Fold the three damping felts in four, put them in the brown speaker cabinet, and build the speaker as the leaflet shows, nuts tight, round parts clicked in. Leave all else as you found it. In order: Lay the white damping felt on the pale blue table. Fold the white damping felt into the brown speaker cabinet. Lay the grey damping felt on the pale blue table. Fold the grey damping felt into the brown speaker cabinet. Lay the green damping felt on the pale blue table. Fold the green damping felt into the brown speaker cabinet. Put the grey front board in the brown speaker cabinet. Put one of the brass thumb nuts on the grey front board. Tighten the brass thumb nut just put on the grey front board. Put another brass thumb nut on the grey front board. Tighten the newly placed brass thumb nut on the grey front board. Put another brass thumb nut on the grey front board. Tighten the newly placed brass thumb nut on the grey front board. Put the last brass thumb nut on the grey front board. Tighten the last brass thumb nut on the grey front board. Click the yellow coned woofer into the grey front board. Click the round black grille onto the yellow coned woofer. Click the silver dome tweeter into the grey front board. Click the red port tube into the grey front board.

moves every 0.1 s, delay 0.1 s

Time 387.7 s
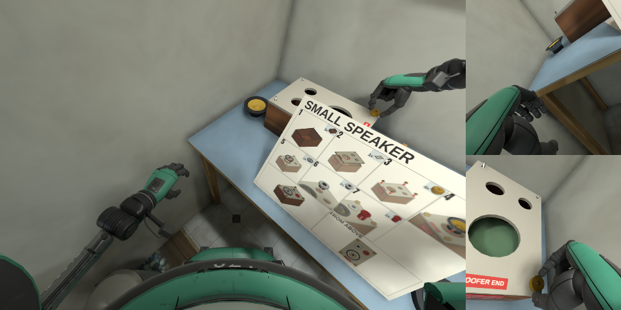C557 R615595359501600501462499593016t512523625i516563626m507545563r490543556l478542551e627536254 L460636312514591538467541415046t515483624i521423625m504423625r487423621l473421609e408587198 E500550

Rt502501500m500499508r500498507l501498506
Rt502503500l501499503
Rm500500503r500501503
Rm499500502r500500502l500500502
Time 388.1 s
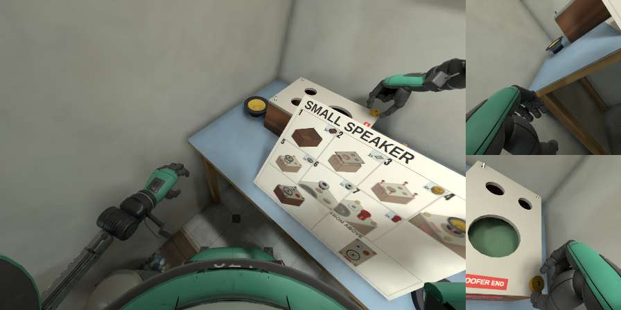C557 R615595359501600501462499593019t514522625i515570626m507543571r490541563l478540556e627536254 L460636312514591538467541415046t515483624i521423625m504423625r487423621l473421609e408587198 E500550

Rm499500502r500500502
Rt501502500m500500502
Rm500501502r500499501l500500502
Rr500499501
Rt501502499l501500501
R498500499500499500500
R497500499t501502499
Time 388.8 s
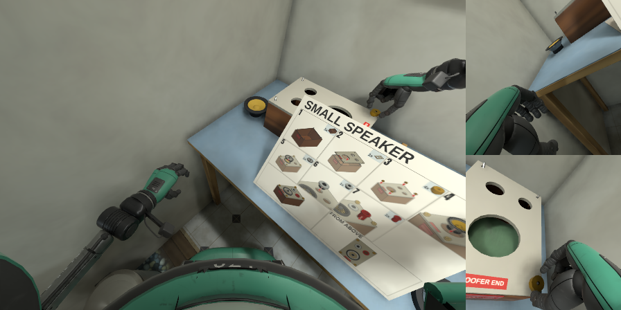C557 R615595359501600501462500593019t515523624i515570626m506544574r490540566l479540559e627536254 L460636312514591538467541415046t515483624i521423625m504423625r487423621l473421609e408587198 E500550

R497500499500499500500
Rt501503500
Rl500499500
R497500499
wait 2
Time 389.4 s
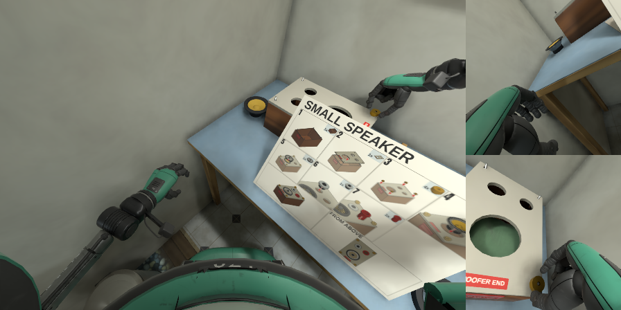C557 R615595359500600501461500592019t515523624i515570626m506544574r490540566l479539559e627536254 L460636312514591538467541415046t515483624i521423625m504423625r487423621l473421609e408587198 E500550

Rt501504500
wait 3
Ri500496499
Rt500502500i500493500
R498500499i500494500
Ri500495500
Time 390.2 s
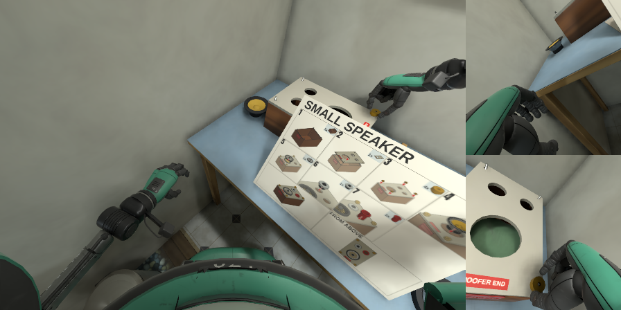C557 R614595359501600501461500592017t515523625i515565626m506544574r490540566l479539559e627536254 L460636312514591538467541415046t515483624i521423625m504423625r487423621l473421609e408587198 E500550

Ri501494500
Ri501494500
Ri501494500
Rt501508498i500495498
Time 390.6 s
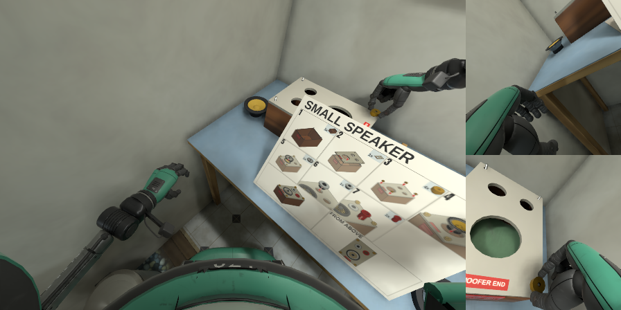C557 R614595359501600501461499592015t514522625i516560626m506544574r490540566l479539559e627536254 L460636312514591538467541415046t515483624i521423625m504423625r487423621l473421609e408587198 E500550

Rt501513497i501491496m500500497r500501498l500501498
Rt502518496i502487495r500500497l501500497
Rm500500497r500500497l501501497
Rm500500497r500500497l501501497
Rt501516496m500500497r500500497
Rm500500497r500500497l500500498
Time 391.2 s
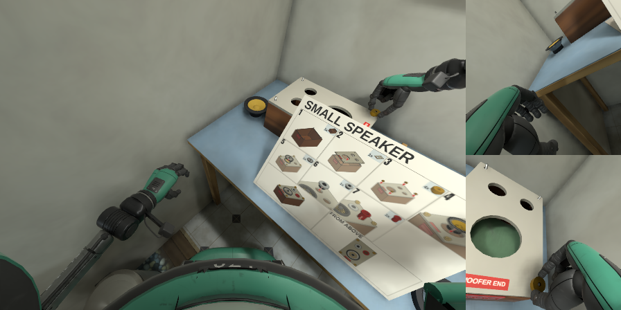C557 R614595359501600501461500592013t515525625i516560626m506544571r490540562l479540556e627536254 L460636312514591538467541415046t515483624i521423625m504423625r487423621l473421609e408587198 E500550

hold
Rm500500497r500501497l500500498
hold
hold
Rm500500497r500501498l500501498
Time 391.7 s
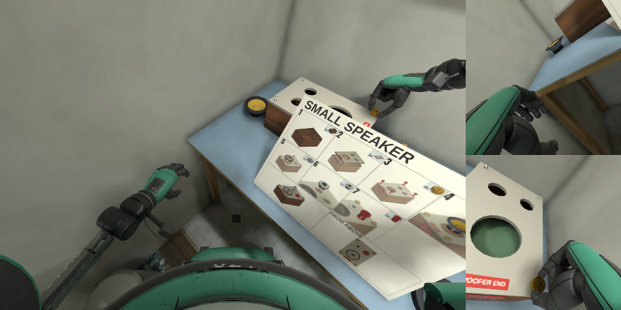C557 R614595359501600501461500592013t515525625i516560626m506544566r490541558l479540553e627536254 L460636312514591538467541415046t515483624i521423625m504423625r487423621l473421609e408587198 E500550

hold
hold
Rm500501499r499501499l500501500
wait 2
R499500499500502500500
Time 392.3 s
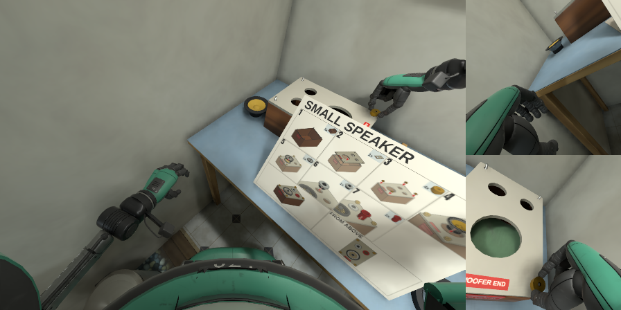C557 R614595359501600501461500592013t515525625i516560626m506545563r490542556l478542551e627536254 L460636312514591538467541415046t515483624i521423625m504423625r487423621l473421609e408587198 E500550

R499500499500506499500
R498500499500510499500
R498500499501511500500
R498500499501511500500
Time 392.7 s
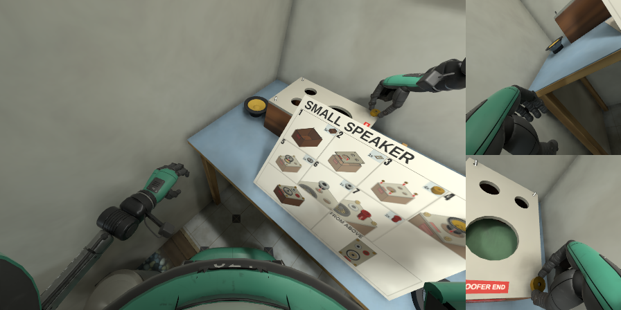C557 R614595359501600500470500596013t514525625i516560626m506545563r490542556l478542551e627536253 L460636312514591538467541415046t515483624i521423625m504423625r487423621l473421609e408587198 E500550

R499500499500511500500
R498500499500512500500t504511498i501491497r500501500
R498500499500512500500t505507499i501494498
R498499499500511500500i501495498m500499501r500500501l501499501
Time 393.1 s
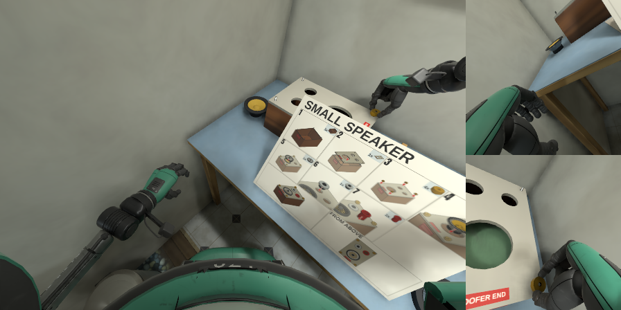C557 R614595359501600501486499599012t512525624i516560625m506545563r490543556l478542551e628536252 L460636312514591538467541415046t515483624i521423625m504423625r487423621l473421609e408587198 E500550

R499500499500511499500t506509498i501493498
R498500499500512499500t504508499i500495499
R498500499500512500500t504508498i500494498m500500501r500500501
R498500499500510500500t505510498i501493497
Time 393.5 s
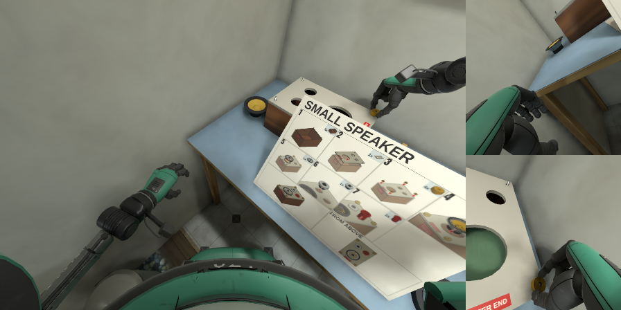C557 R614595359501600500503500600012t513525624i516560626m507544564r490542557l479541552e628536251 L460636312514591538467541415046t515483624i521423625m504423625r487423621l473421609e408587198 E500550

R499500499500507500500t505511498i501491497r500500499
R498499499500505500500t505512498i501490497m500500499r500501499l500501499
R498499499500504500500t505514497i501489497
R499500499500500500500t506514497r500501499
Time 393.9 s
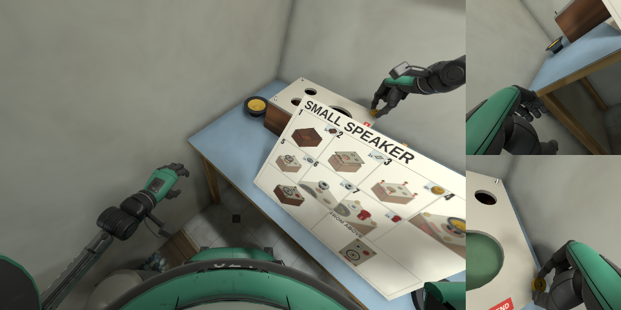C557 R614595359501600500512500599012t512526624i516560625m507545564r490543557l478542552e628536252 L460636312514591538467541415046t515483624i521423625m504423625r487423621l473421609e408587198 E500550

Rt507514497m500501499
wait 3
Rt506511498i501491497
Rt502504499i500497499
Rt500499500i500501500
Rt500499500i500501500
Rt501498500i500502500
Rt501498500i500502500
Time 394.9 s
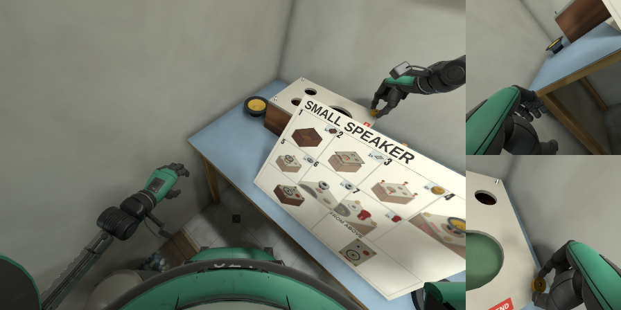C557 R615595359501600500511500599015t512523624i516561626m507545563r490543556l478542551e628536252 L460636312514591538467541415046t515483624i521423625m504423625r487423621l473421609e408587198 E500550

Rt501495500i499506500m500500501r500499501l500500501
Rt501498500i499507500m500498504r500498503l501498503
Rt502501500m500497506r500497504l501497504
Rt502503500i500503500m500500505r500499506l500499504
Rt501503500m500500503r500499504l500500503
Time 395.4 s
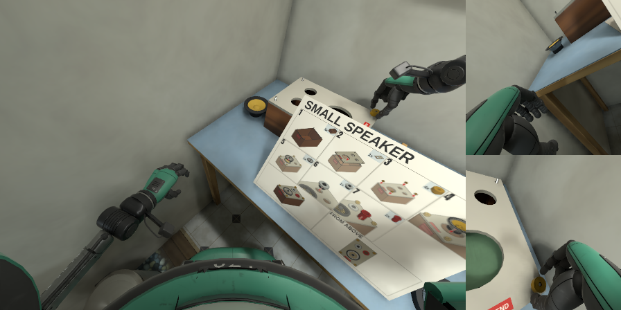C557 R615595359501600500511500599020t514521624i515568626m507543567r490541559l479540554e628536252 L460636312514591538467541415046t515483624i521423625m504423625r487423621l473421609e408587198 E500550

Rm500500502r500500504l500500503
Rm500500502
Rm500500502r500500502l500500502
Rm500500502
Rm499500502r500500501
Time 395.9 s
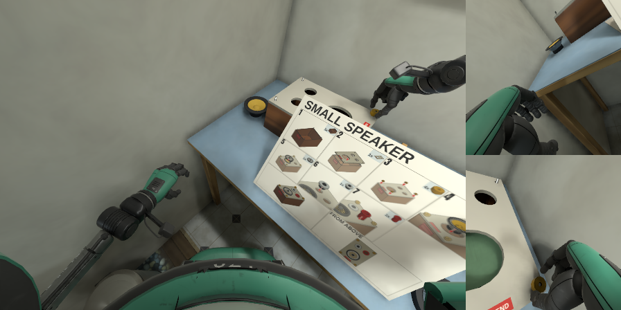C557 R614595359501600500511500599018t515523625i515570626m507543572r490540565l478540559e628536252 L460636312514591538467541415046t515483624i521423625m504423625r487423621l473421609e408587198 E500550

R499501498m499500502
R500502497m500500502l501499501
R500502496
R500502496
hold
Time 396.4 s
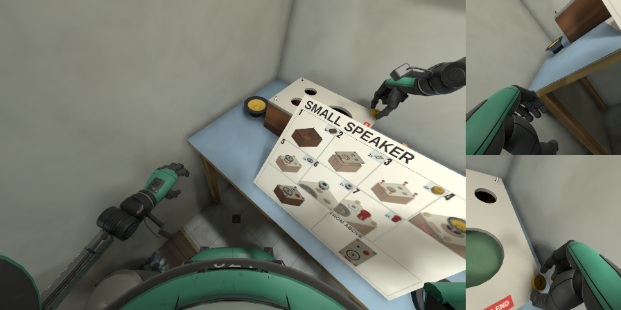C557 R615596358501600500512500599018t515524625i515570626m507543574r490540566l479539560e628536251 L460636312514591538467541415046t515483624i521423625m504423625r487423621l473421609e408587198 E500550

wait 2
Rt500506500i500494500
hold
Rt500505500i500494500
Ri500498500
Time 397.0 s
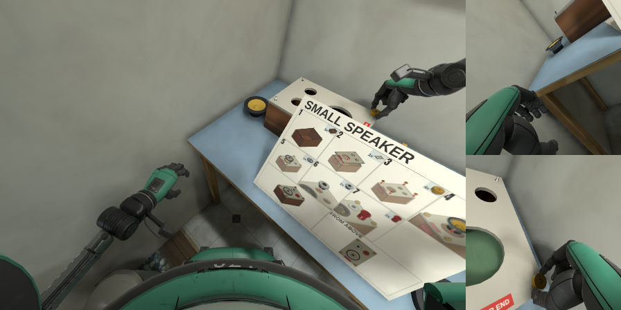C557 R615596358501600500512500599012t515528625i515566626m507543574r490540566l479539560e628536251 L460636312514591538467541415046t515483624i521423625m504423625r487423621l473421609e408587198 E500550

Rt501514496i502485495m500500499r500500499l500500499
Rt503529489i505471488m500500497r500500497l500500497
Rt505540480i508461478l501500497
Ri508462479m500500497r500500497
Ri507461479m500500497r500500497l501501497
Rt507539480m500500497
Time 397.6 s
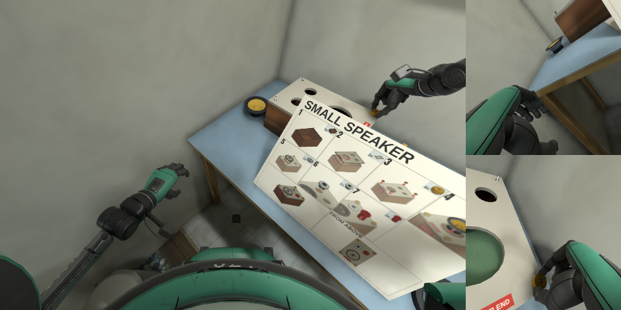C557 R615596358501600500511500599008t514531624i515563625m507543570r490540563l479539557e628536251 L460636312514591538467541415046t515483624i521423625m504423625r487423621l473421609e408587198 E500550

Rm500500497r500500497l500500498
Rm500500497r500500497l500500498
hold
Rm500500497r500501498l500501498
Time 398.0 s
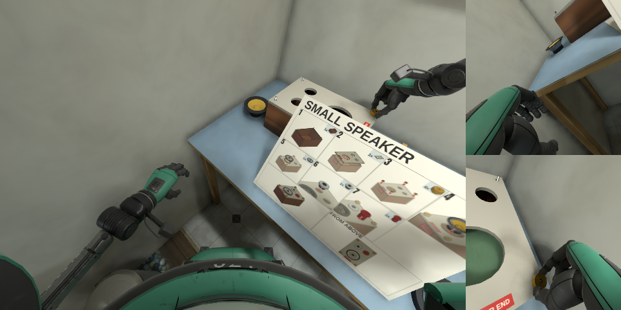C557 R615596358501600500511500599007t514531624i516563625m507543566r490540559l479540553e628536251 L460636312514591538467541415046t515483624i521423625m504423625r487423621l473421609e408587198 E500550

hold
hold
Rm500501499r499501499l500501499
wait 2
R499499499500502500500m500501499r500501499
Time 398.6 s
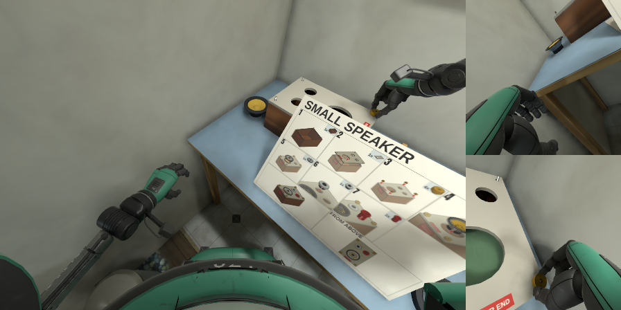C557 R615596358501600500511500599008t514531624i516563625m507544563r490542557l478541551e628536251 L460636312514591538467541415046t515483624i521423625m504423625r487423621l473421609e408587198 E500550

R499499500500505500500
R499499500500506500500
R499499499500506500500
R499499499501506499500
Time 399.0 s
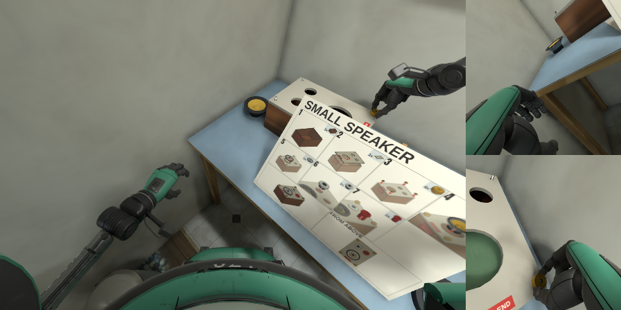C557 R615596358500600500517500599008t513531624i516563625m507545562r490542556l478541551e628536251 L460636312514591538467541415046t515483624i521423625m504423625r487423621l473421609e408587198 E500550

R499499499501507499500
R499499499500507500500t510539480r500501499
R500499499500507500500
R500499499500507500500
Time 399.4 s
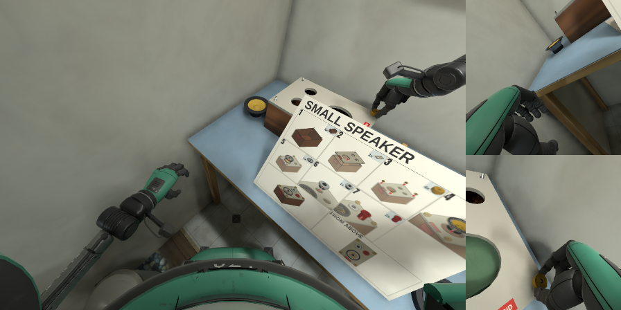C557 R615596358500600500526500597008t511531624i516563625m507545562r490543556l478541551e628536251 L460636312514591538467541415046t515483624i521423625m504423625r487423621l473421609e408587198 E500550

R500499499500507500500
R500499499500506500500
R500499499500506499500t513539480i507462479
R500499499500505499500
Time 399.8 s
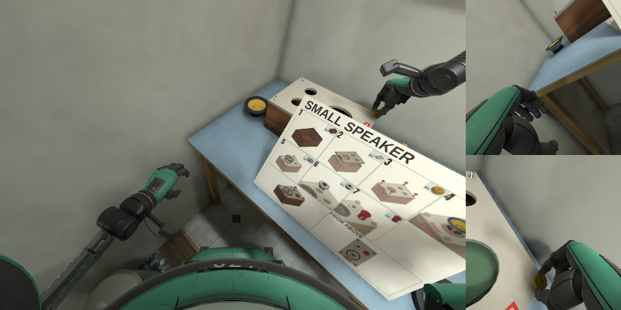C557 R615596358500600501533499594008t510531624i516563625m507545562r490543556l478541551e628536252 L460636312514591538467541415046t515483624i521423625m504423625r487423621l473421609e408587198 E500550

R500499499500504500500
R500499499500503500500t515540480
R500499499500503500500
R500499499500503499500
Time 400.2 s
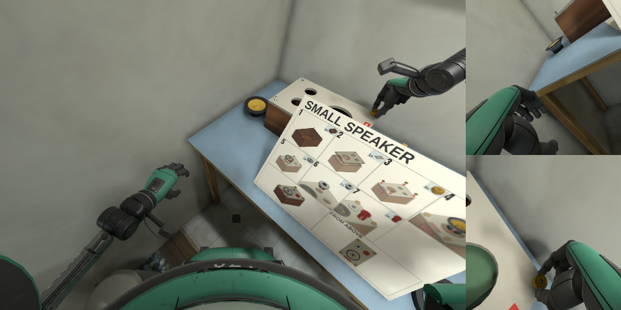C557 R615596358500600501538499593008t510531624i517563625m507545562r490543556l478541551e627536253 L460636312514591538467541415046t515483624i521423625m504423625r487423621l473421609e408587198 E500550

R500499499500503499500
R500499499500503500500t516540479i507463480
R500499499500503500500
R500499499500503500500
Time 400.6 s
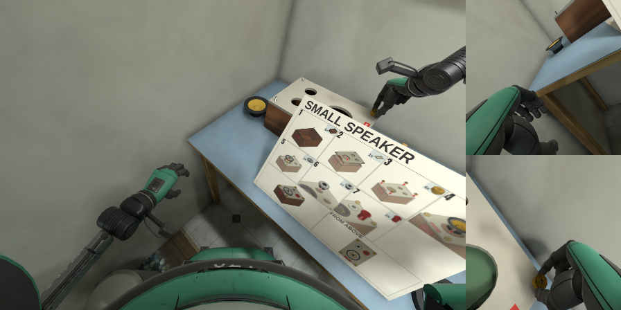C557 R615596358501600500540499592009t510531624i516563625m507545562r490543556l478541551e627537253 L460636312514591538467541415046t515483624i521423625m504423625r487423621l473421609e408587198 E500550

R499500499500500500500t517540479
hold
hold
hold
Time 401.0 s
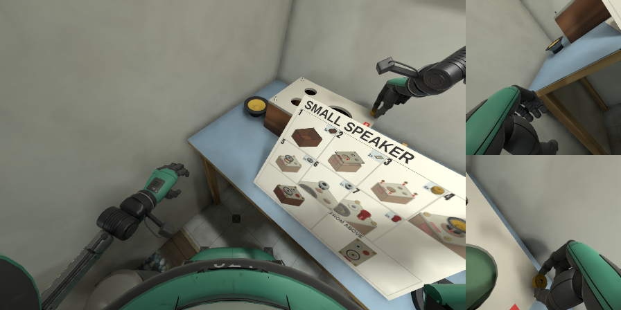C557 R615596358500600500540499592009t511530624i516563625m507545562r490543556l478541551e627537253 L460636312514591538467541415046t515483624i521423625m504423625r487423621l473421609e408587198 E500550

hold
Rt514532486i505471487
Rt505511497i501489497
Rt500499500i500501500
hold
Rt501499500i500502500
Rt501499500i500502500
